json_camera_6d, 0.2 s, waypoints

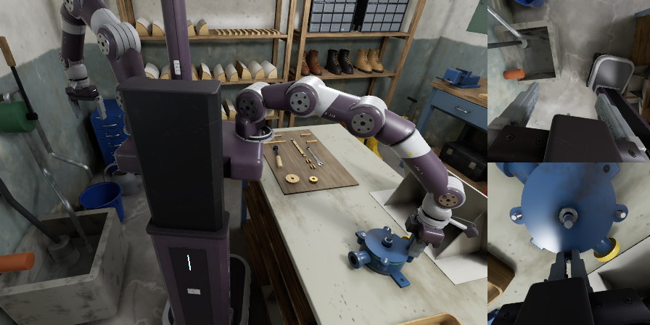R 501 259 764, -2 83 55, 31 -52 79, 12. L -634 -196 1070, -2 83 56, 100 6 -6, 94. Base. Camera 716, 2 -83 -56
{"right": {"position": [0.501, 0.259, 0.764], "rotation": [-0.949, -0.190, 0.250, 0.314, -0.520, 0.794], "gripper": 0.012}, "left": {"position": [-0.634, -0.196, 1.070], "rotation": [0.080, -0.560, 0.824, 0.997, 0.060, -0.056], "gripper": 0.094}, "base": [0.000, 0.000, 0.000]}

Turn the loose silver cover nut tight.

{"right": {"position": [0.502, 0.259, 0.765], "rotation": [-0.957, -0.176, 0.231, 0.290, -0.527, 0.799], "gripper": 0.000}, "left": {"position": [-0.634, -0.196, 1.070], "rotation": [0.080, -0.559, 0.826, 0.997, 0.060, -0.056], "gripper": 0.094}, "base": [0.000, 0.000, 0.000]}
